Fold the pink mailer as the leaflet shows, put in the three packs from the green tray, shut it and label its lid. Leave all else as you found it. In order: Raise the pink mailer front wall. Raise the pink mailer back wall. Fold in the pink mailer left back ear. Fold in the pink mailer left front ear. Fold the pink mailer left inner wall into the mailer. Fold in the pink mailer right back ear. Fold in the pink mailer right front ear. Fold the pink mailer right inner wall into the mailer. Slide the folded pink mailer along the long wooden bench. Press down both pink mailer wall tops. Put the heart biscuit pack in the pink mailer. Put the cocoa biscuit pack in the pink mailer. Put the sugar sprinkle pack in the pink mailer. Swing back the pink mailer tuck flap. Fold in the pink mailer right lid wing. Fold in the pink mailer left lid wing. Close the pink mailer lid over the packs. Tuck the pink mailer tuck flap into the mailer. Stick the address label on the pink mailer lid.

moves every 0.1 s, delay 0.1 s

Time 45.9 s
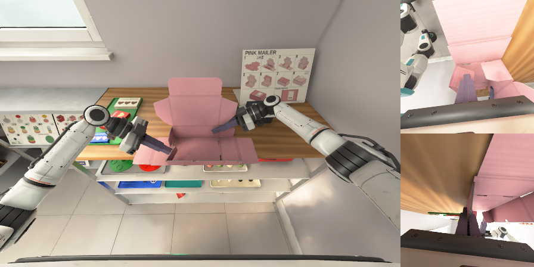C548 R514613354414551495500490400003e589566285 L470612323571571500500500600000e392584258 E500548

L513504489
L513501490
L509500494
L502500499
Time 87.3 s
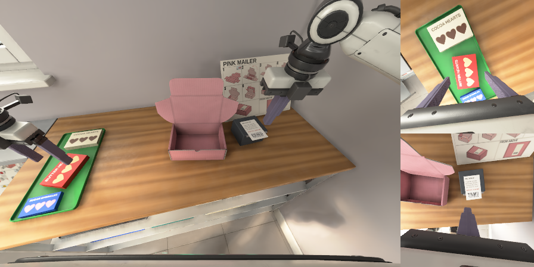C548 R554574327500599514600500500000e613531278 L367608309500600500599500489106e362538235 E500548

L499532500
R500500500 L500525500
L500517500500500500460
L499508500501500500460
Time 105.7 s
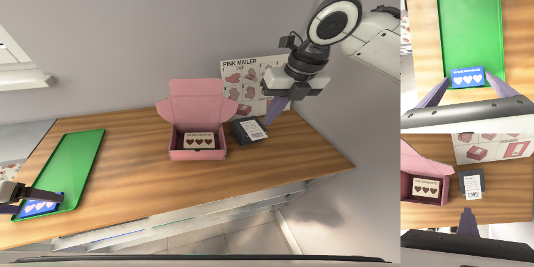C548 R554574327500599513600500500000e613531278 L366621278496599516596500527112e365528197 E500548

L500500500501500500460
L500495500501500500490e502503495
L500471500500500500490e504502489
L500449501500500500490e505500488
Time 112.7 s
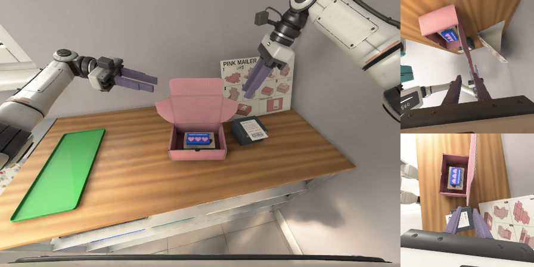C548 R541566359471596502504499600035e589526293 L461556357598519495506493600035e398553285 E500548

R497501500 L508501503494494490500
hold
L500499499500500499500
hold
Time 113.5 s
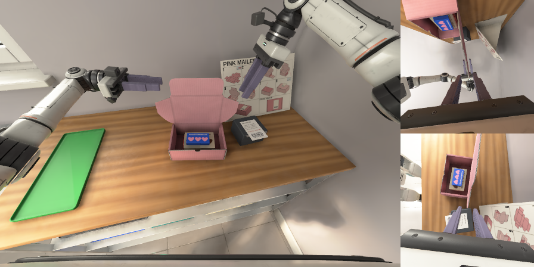C548 R538571359471596500499500600035e588530294 L469556358600507500500500600035e398559284 E500548

R492529501500500500465e502513499 L528502501500500500465
R494517500e501506499 L515501500
hold
hold
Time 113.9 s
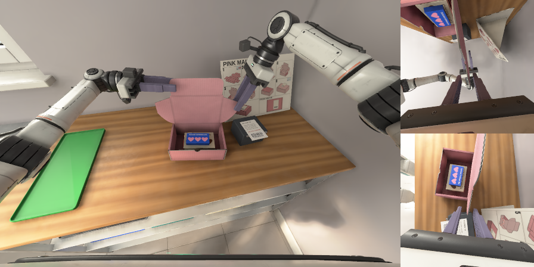C548 R535582359471596500499500600035e588534294 L479557358600507500500500600014e400560284 E500548

hold
hold
L500500499502500500500
L500500495512500500500
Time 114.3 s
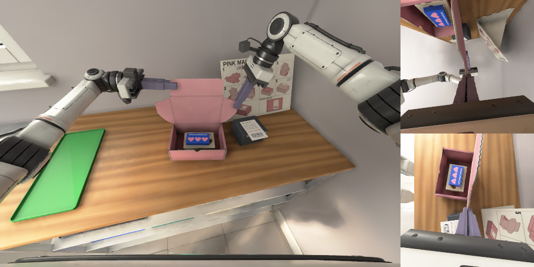C548 R535582359471596500499500600002e588534294 L479557358600507501499500600002e400560284 E500548

L500501491523500501500
L500502489529500501500
L500504489530500500500
L500505490529500500500
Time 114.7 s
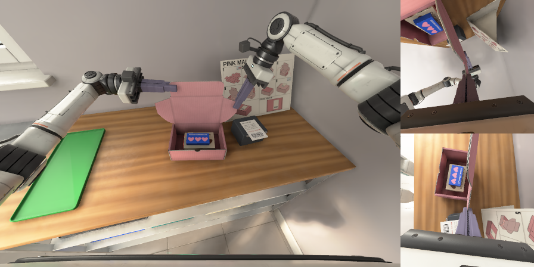C548 R535582359471596500499500600002e588534294 L479558355600507503499466594002e396566279 E500548

L500506491529500500500e494511489
L500507491530501500500
L500508492530501500500
L500509493529500500500
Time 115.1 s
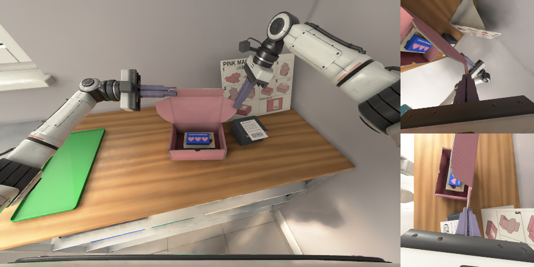C548 R535582359471596500499500600002e588534294 L479560350600505506499429570002e394571274 E500548

L500510494529500500500
L500511495529500500500
L500511496529501500500
L500511498529501501500
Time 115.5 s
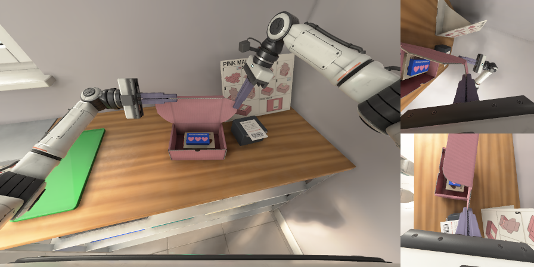C548 R535582359471596500499500600002e588534294 L479565348600502508500405532002e396577270 E500548

L500512499529500500500e506509496
L500512500529500500500
L500511501529500501500
L500511502529500501500
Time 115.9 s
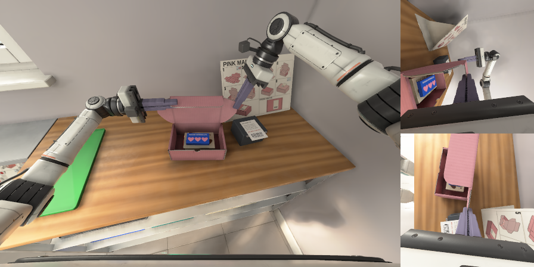C548 R535582359471596500499500600002e588534294 L479570347600499508500401489002e399581269 E500548

L500511503529500500500
L500510505530500500500
L500510506529500500500
L500508506527500500500
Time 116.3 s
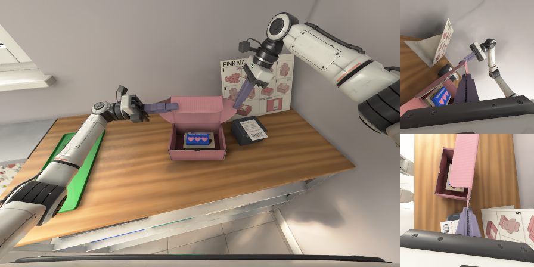C548 R535582359471596500499500600002e588534294 L479575349600496506500415447002e405584271 E500548

L500507506524499500500
L500504503514499500500
R500500499500500500500 L500500500502500500500
L500496497488500500500e492499496
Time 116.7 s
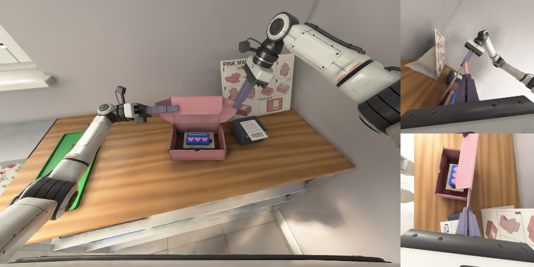C548 R535582359471596500499500600002e588534293 L479577351600495506501432426002e408584272 E500548

L500493494477500500500e487499493
R500500500 L500491494472500499500e486498493
L500490494471500499500
L500489496472500499500
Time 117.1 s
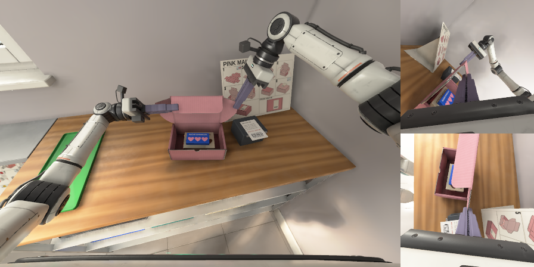C548 R535582359471596500499500600002e588534294 L479574349600497507501411454002e401583269 E500548

L500489497472500499500
L500489498472500499500
L500489499472500499500
L500488500471500499500
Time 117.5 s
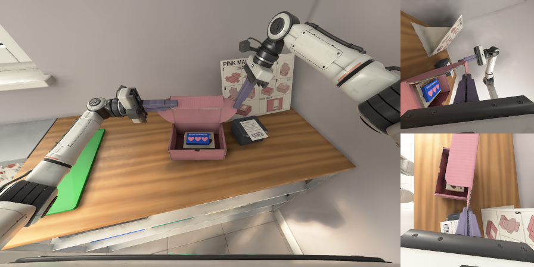C548 R535582359471596500499500600002e588534294 L479569347600500508501400496002e397580269 E500548

L500489501473500499533
L500494501484500499500
L500498500
hold
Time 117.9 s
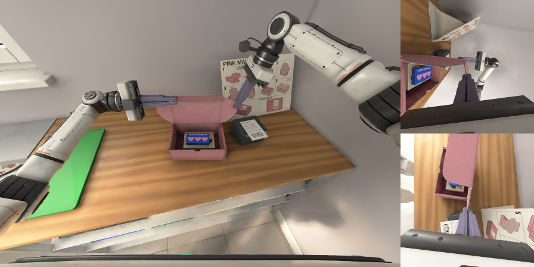C548 R535582359471596500499500600002e588534293 L479565348600502508500404528014e396577270 E500548

L500500500500500500500
hold
hold
hold
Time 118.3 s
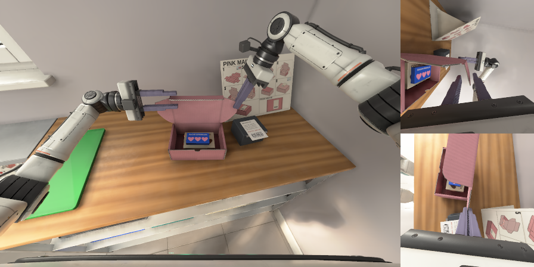C548 R535582359471596500499500600002e588534293 L479565348600502508500404528035e396577270 E500548

L479499500502500504500e488489498
L461499500504500510500
L465498502506500517500
L480498504508500522500
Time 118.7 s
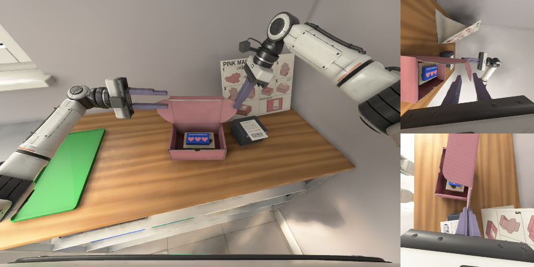C548 R535582359471596500499500600002e588534293 L467565348598520509518404521035e389570270 E500548

L487497506509500525500
L489498506508500525500
L490499506509501525500
L490499506510503524500
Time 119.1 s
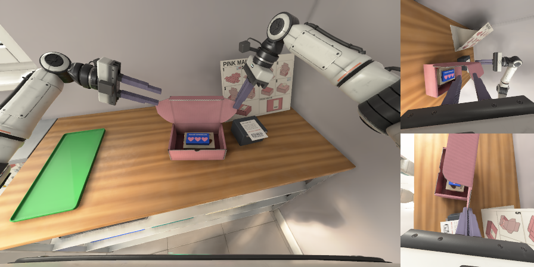C548 R535582359471596500499500600002e588534294 L462564351586550512549413509035e386557274 E500548

L491499506512507522500
L493500506513511520500
L494501505513515517500
L495501505512518515500
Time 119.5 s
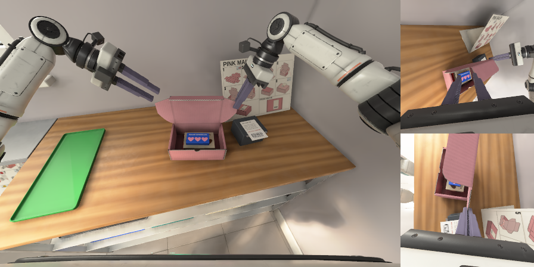C548 R535582359471596500499500600002e588534294 L459564353569571512572433484035e390549281 E500548

L495501504512519513500
L496501503512520512500
L496502503511521511500
L497502504511522509500
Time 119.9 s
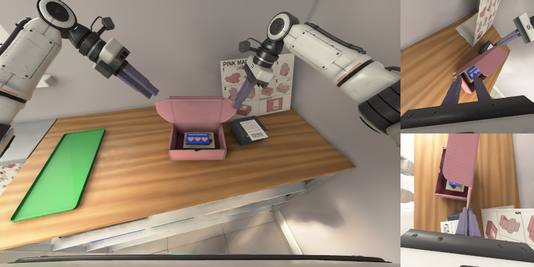C548 R535582359471596500499500600002e588534294 L457565355558581506573452451035e396543287 E500548

L497502504511522508500
L497502503510523509500
L498502502510523509500e512485509
L498503503510523508500
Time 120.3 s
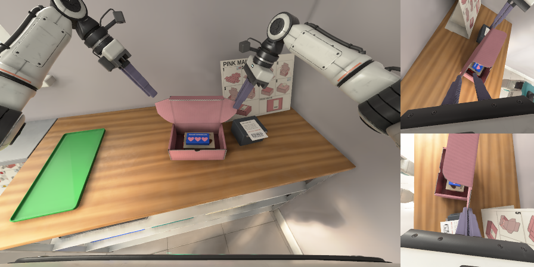C548 R535582359471596500499500600002e588534293 L455566356548588500555471421035e402537291 E500548

L497503503510523507500
L498504503509523508500
L498505503509522508500
L499508503510522508500
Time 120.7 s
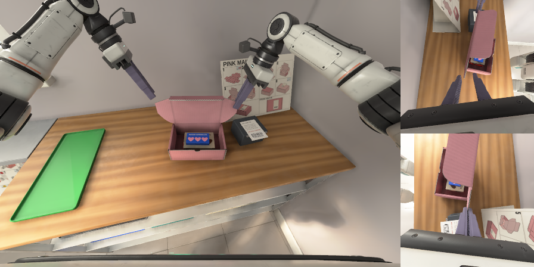C548 R535582359471596500499500600002e588534294 L454568357537593498526488404035e407534293 E500548

L502516502509521507500
L506524502507518506500
L508530501504510503500
L508528501502503501465
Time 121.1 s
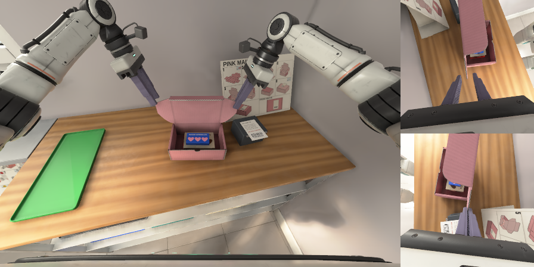C548 R535582359471596500499500600002e588534294 L457577358529596500501499400035e408538294 E500548

L504518500
hold
hold
hold
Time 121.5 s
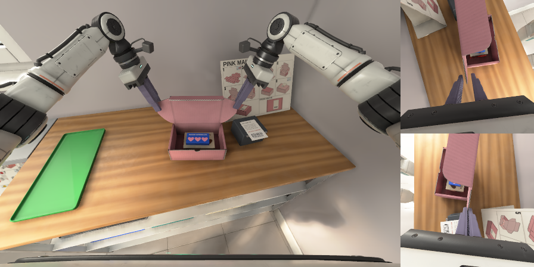C548 R535582359471596500499500600002e588534294 L458582358529596500501500400002e408541293 E500548

hold
hold
hold
R500500495500511500500 L501500495500489500500
R499500490500522500500 L502500490500478500500e480505490
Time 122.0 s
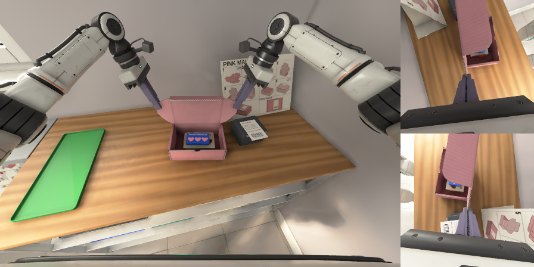C548 R535582359471596500501500600002e590534292 L458582358529596501503500400002e406541292 E500548

R498500488500526500500 L503500488500475500500e480506489
R496500488499526500500 L504499488499475499500
R495500489499526501500 L505499489499474499500
R494500489499526500500 L507499489499474500500
